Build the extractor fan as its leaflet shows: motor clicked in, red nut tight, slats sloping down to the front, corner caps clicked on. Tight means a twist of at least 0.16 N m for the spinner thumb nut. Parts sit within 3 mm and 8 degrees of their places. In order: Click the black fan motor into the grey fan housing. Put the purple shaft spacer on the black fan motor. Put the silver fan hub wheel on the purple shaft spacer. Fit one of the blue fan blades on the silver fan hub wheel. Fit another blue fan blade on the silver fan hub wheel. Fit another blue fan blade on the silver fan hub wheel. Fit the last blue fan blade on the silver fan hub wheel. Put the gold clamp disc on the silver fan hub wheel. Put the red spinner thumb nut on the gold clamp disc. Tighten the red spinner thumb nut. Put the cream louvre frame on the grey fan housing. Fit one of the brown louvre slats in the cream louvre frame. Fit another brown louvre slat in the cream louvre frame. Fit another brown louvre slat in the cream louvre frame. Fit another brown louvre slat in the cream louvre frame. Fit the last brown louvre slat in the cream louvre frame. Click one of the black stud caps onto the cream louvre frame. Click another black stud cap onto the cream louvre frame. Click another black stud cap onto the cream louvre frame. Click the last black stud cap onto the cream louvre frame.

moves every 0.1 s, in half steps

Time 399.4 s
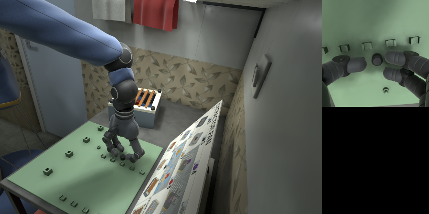C530 R478625368499600498415500553027t500475658i515524660m485524660e385489336

R497510500
R496502501
hold
hold
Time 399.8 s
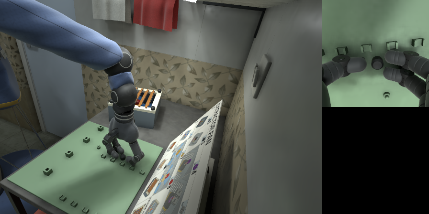C530 R478628368499600498415500553027t500475658i515524660m485524660e386489336

Rt500506500i500496500m500496500
Ri500495500m500495500
Rt500506500i500495500m500495500
Ri500495500m500495500
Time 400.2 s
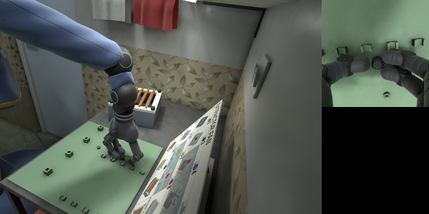C530 R478628368499600498415500553016t500481658i515519660m485519660e386490336

Rt500502500i500495500m500495500
Rt500502500i500495500m500495500
Rt500503500i500495500m500495500
Rt500504500i500495500m500495500
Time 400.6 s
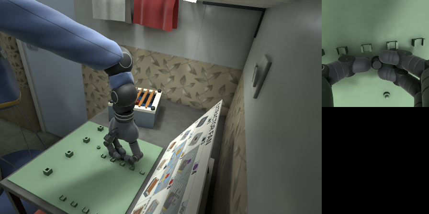C530 R478627368499600498415500553010t500482659i515514661m485515661e386489336

Rt500499500i500499500m500499500
Rt500502498i500498498m500498498
Rt500504497i500496497m500496497
Rt500507496i500495497m500495497
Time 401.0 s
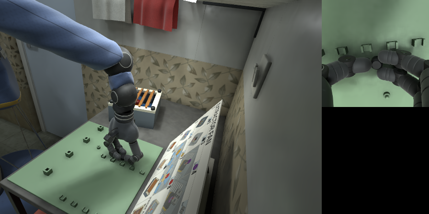C530 R478627368499600498415500553008t500483658i515513660m485513660e386489336

hold
Rt500507497i500495498m500495498
Rt500504499i500496499m500496499
hold
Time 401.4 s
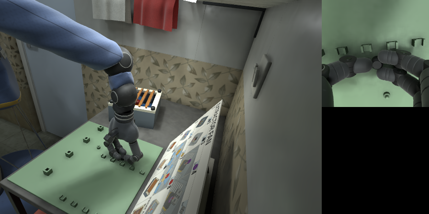C530 R478627368499600498415500553007t500484658i515513660m485513660e386489336

hold
Rt500504498
hold
R499498501
hold
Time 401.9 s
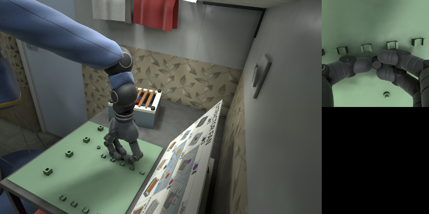C530 R478627368499600498415500553007t500484658i515513660m485513660e386490336

hold
Rt500505497i500495497
R497494503t500506497m500495497
R497488503i500494497
R497480506t500504498i500496498m500496498
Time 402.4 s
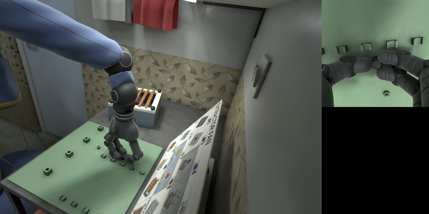C530 R478627369499600498415500553006t500484658i515513660m485513660e385489336

R494470517500504500500
R492462530500508500500
R490456548499510499500m500497498
R487454565500514500500
